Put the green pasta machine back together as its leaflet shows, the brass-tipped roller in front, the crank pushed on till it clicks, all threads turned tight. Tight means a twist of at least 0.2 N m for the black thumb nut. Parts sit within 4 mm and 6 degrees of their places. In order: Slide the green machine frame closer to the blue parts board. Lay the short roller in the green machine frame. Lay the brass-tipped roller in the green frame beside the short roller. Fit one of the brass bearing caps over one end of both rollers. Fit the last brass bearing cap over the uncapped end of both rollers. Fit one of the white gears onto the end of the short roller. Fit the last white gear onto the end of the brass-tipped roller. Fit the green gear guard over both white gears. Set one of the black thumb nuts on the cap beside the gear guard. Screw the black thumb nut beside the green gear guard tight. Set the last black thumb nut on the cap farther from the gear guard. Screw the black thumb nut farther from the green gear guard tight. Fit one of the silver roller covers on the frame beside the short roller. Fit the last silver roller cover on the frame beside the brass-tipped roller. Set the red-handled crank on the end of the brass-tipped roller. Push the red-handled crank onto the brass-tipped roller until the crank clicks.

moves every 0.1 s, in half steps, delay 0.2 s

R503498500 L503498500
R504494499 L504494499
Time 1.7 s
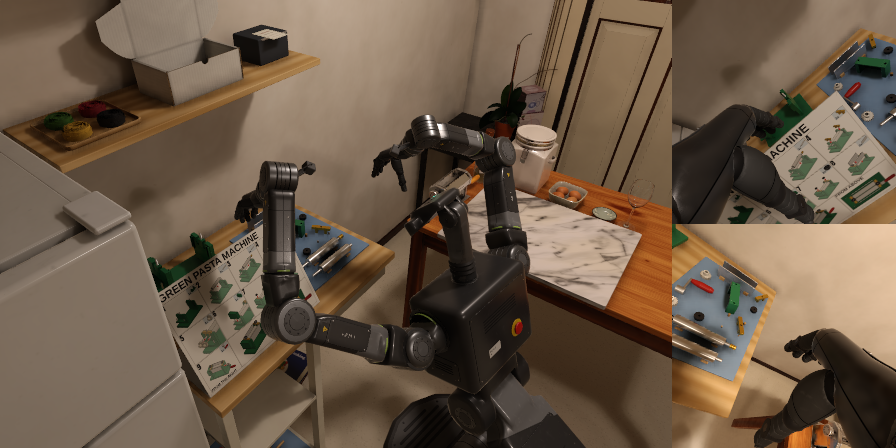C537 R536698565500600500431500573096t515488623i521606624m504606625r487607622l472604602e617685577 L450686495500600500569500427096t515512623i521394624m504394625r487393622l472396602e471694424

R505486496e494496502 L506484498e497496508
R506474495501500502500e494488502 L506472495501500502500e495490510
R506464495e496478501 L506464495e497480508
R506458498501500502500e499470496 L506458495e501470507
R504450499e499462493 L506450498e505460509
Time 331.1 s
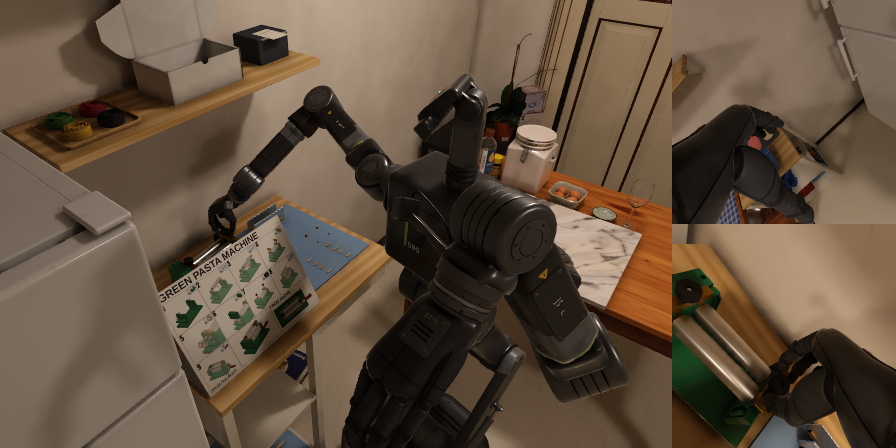C537 R407735553501600501405501530027t518524625i525568626m502565626r490541562l478541556e487646582 L513616325500600500577500564096t515512623i521394624m504394625r487393622l472396602e575631350

Rt497508499i500493499m504496499
Rt502513498i495493498m500492498
Rt504514498i494492498m498491498
Rt506510498i496496499m498492498
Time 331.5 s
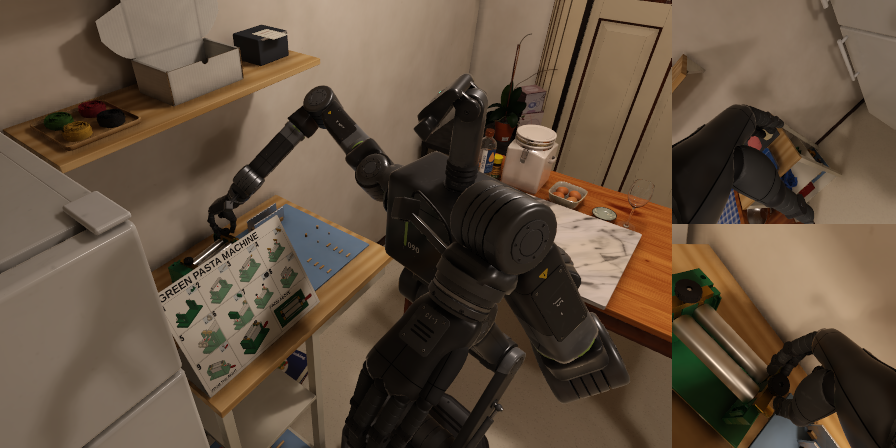C537 R407735553501600501405500530019t508529624i531559625m512567625r490541562l478541556e487646582 L513616325500600500577500564096t515512623i521394624m504394625r487393622l472396602e575631350

R502498499t507510498i497497499m498492498
Rt508510498i496497499m497492498
Rt508510498i496498499m496492498
Rt508511497i495498498m495491498
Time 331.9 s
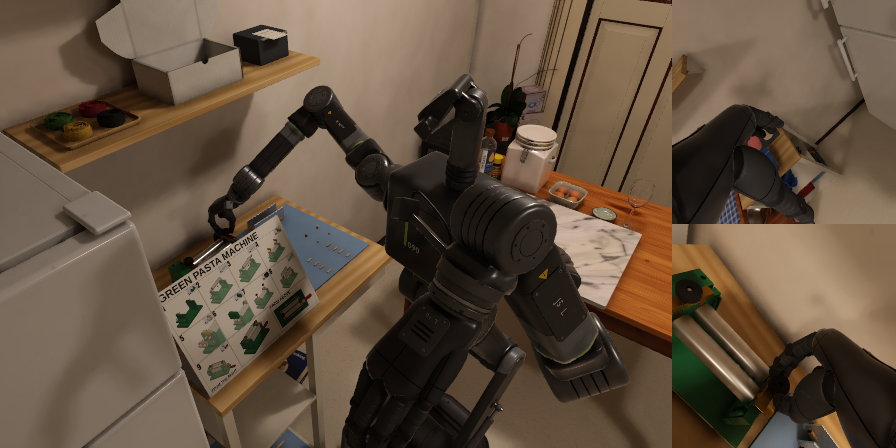C537 R407735553501600501404500530017t510530624i528558625m512565625r490541562l478541556e487646582 L513616325500600500577500564096t515512623i521394624m504394625r487393622l472396602e575631350

Rt508511497i494497498m495491498
Rt507512496i494497498m495490497
Rt506512496
Ri497495498m498491497
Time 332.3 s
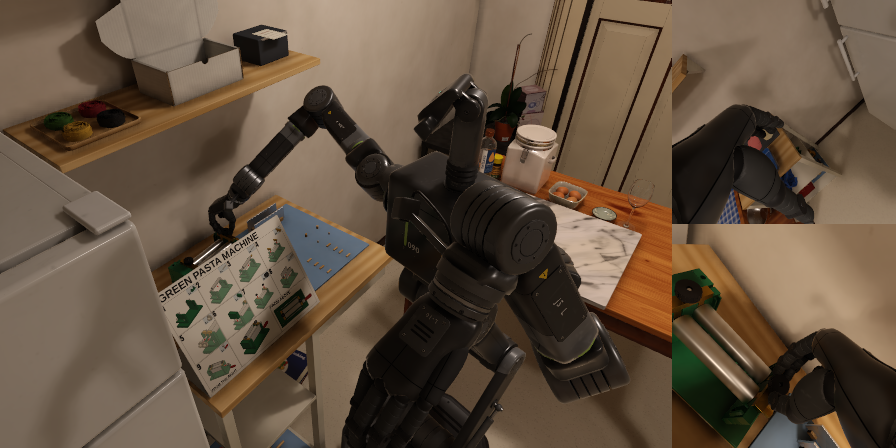C537 R407735553501600501404500530019t516529625i523563626m506563626r490541562l478541556e487646582 L513616325500600500577500564096t515512623i521394624m504394625r487393622l472396602e575631350

Rt502499500i499502500m497499500
Rt502496500i500504500m496502500
R501498497t501495500i501504500m497503500
Rt497496500i505501500m501505500
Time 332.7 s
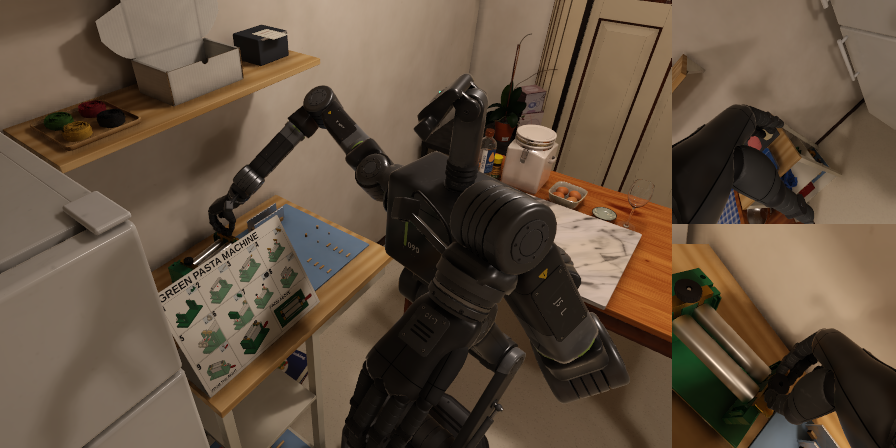C537 R407735553501600501404500530019t521529624i519566625m501561626r490541562l478541556e487646582 L513616325500600500577500564096t515512623i521394624m504394625r487393622l472396602e575631350

Rt490497500i509497500m507506500
Rt486500500i511493500m511506500
Rt489502500i508493500m510503500
Rt495506500i502493500m506499500
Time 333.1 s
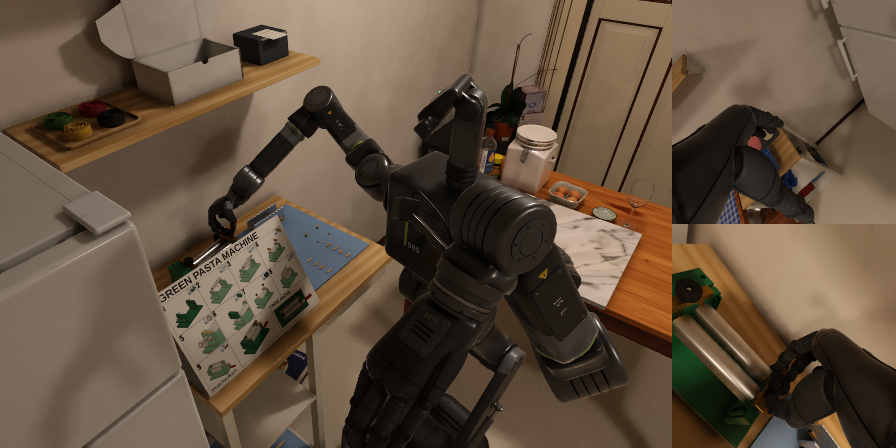C537 R407735553501600501405501530027t515524624i527566626m504567626r490541562l478541556e487646582 L513616325500600500577500564096t515512623i521394624m504394625r487393622l472396602e575631350

Rt501511499i497493499m502494499
Rt504514498i495492498m499491498
Rt507511498i496495499m498491498
Ri496497499
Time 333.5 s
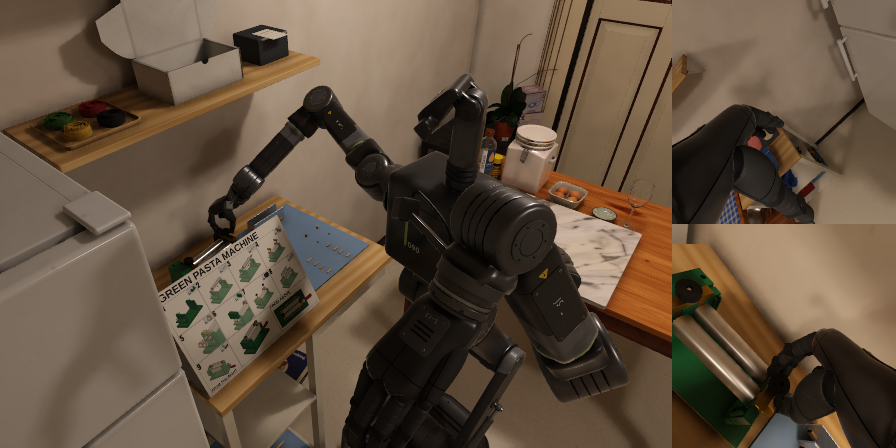C537 R407735553501600501405501530017t508530624i530557625m512566625r490541562l478541556e487646582 L513616325500600500577500564096t515512623i521394624m504394625r487393622l472396602e575631350

Rt507510498m497492498
Rt507510497i496498498m496492497
Rt508511497i495498498m495492498
Rt508511497i494498499m495491498
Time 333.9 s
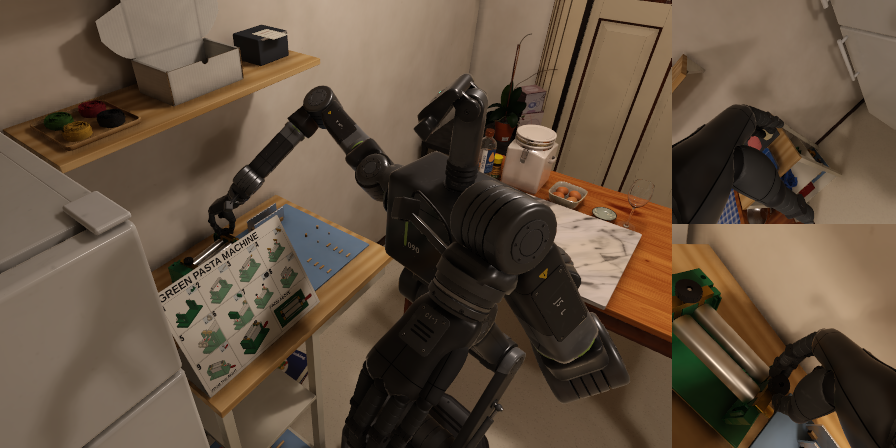C537 R407735553501600501404500530017t510530625i528558626m511565626r490541562l478541556e487646582 L513616325500600500577500564096t515512623i521394624m504394625r487393622l472396602e575631350

Rt507512497i494497499m495491498
Rt506513496i495496498m497490497
Rt505513496i496495498m498491497
Rt503500500i498501500m498498500
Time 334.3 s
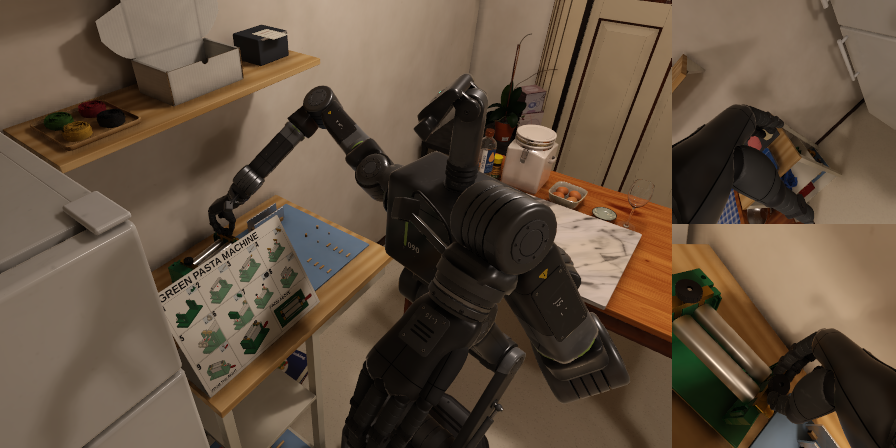C537 R407735553501600501404500530018t517529625i521563626m504562626r490541562l478541556e487646582 L513616325500600500577500564096t515512623i521394624m504394625r487393622l472396602e575631350

Rt503497500i500504500m496501500
Rt502496500i501505500m496502500
Rt499496500i504502500m499504500
Rt493497500i508499500m505506500
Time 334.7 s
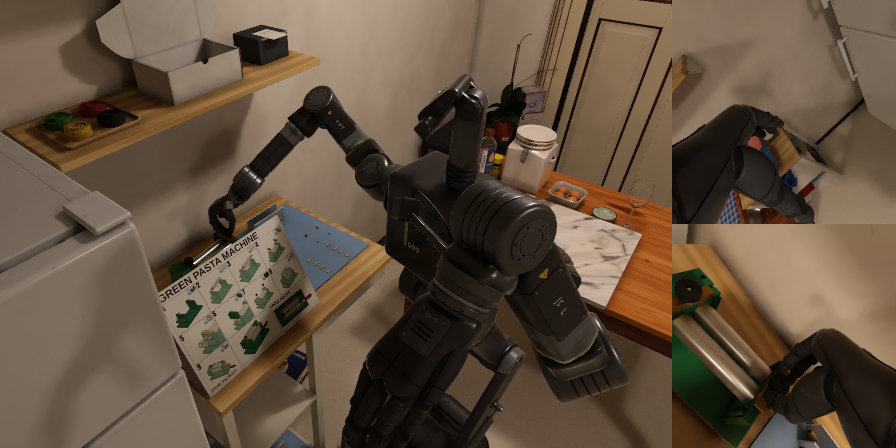C537 R407735553501600501404500530021t522527625i519567626m500561626r490541562l478541556e487646582 L513616325500600500577500564096t515512623i521394624m504394625r487393622l472396602e575631350

Rt487499500i511494500m510506500
Rt487501500i510492500m512505500
Rt492504499i504493499m508501499
Rt499509499i498493499m503496499
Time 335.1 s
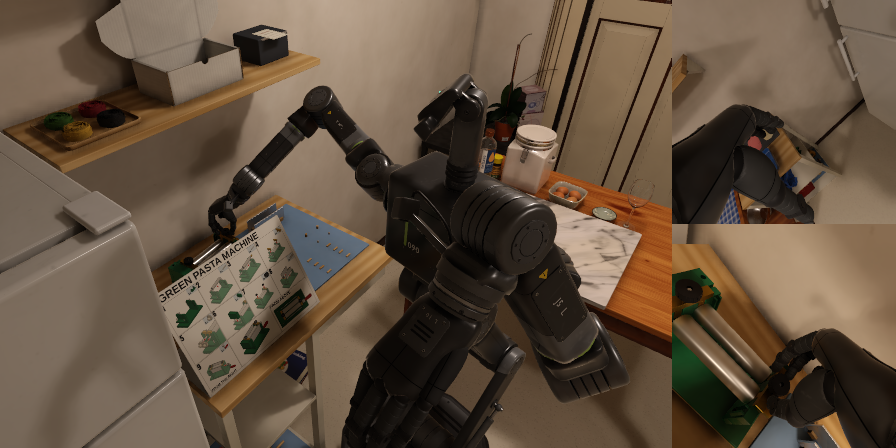C537 R407735553501600501405500530027t512524625i530565626m507568626r490541562l478541556e487646582 L513616325500600500577500564096t515512623i521394624m504394625r487393622l472396602e575631350

Rt503513498i495493498m499492498
Rt504513498i495493499m498491499
Rt507510498i496496499
Ri496497499m498492498
